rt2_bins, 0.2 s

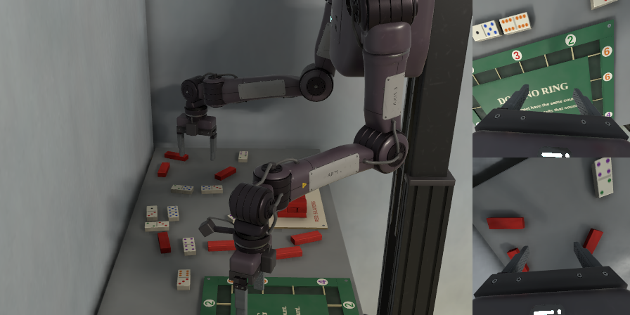R 486 -298 52, 0 0 -100, -96 29 1, 90. L 322 439 76, 0 0 -100, -34 -94 0, 90. Base. Camera 330 1409 813, 2 -91 -41, -100 -2 0

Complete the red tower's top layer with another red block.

0 158 96 124 128 129 120 47 128 128 128 128 128 128 47 128 128 128
